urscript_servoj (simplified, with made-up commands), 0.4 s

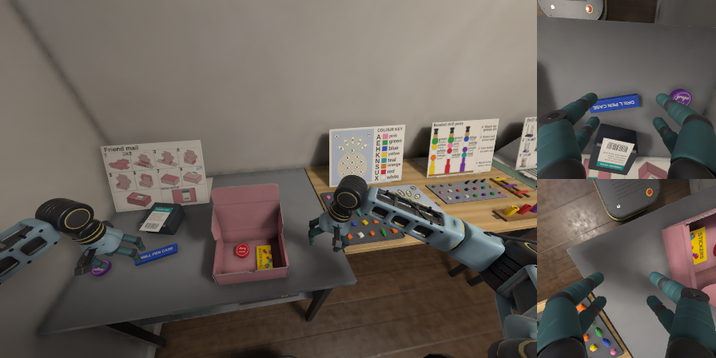R joints 44 61 -55 116 72 -89 -20, 416 -237 913, 0 9 -100, 38 92 9, 58, tips 19 -37 131, 19 37 131, -19 37 131, -19 -37 131. L joints 41 71 -49 100 74 -83 -64, 459 390 907, 6 -1 -100, -4 100 -1, 75, tips 19 46 131, 19 -46 131, -19 -46 131, -19 46 131. Torso joints 737. Base. Camera 137 -12 1445, 75 -11 -65, -15 -99 0
right: servoj([0.7757, 1.0677, -0.9583, 2.0251, 1.2616, -1.5516, -0.3508])
right: rq_move(123)
right: set_thumb([0.019, -0.037, 0.131])
right: set_index([0.019, 0.037, 0.131])
right: set_middle([-0.019, 0.037, 0.131])
right: set_ring([-0.019, -0.037, 0.131])
left: servoj([0.7111, 1.2458, -0.8519, 1.7491, 1.2882, -1.4415, -1.1126])
left: rq_move(83)
left: set_thumb([0.019, 0.046, 0.131])
left: set_index([0.019, -0.046, 0.131])
left: set_middle([-0.019, -0.046, 0.131])
left: set_ring([-0.019, 0.046, 0.131])
set_torso([0.737])
set_base([0.000, 0.000, 0.0000])

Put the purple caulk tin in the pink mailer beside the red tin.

right: servoj([0.7764, 1.0664, -0.9588, 2.0238, 1.2611, -1.5529, -0.3508])
right: rq_move(122)
right: set_thumb([0.019, -0.036, 0.131])
left: servoj([0.7089, 1.2152, -0.8258, 1.3492, 1.3126, -1.3278, -1.4477])
left: rq_move(81)
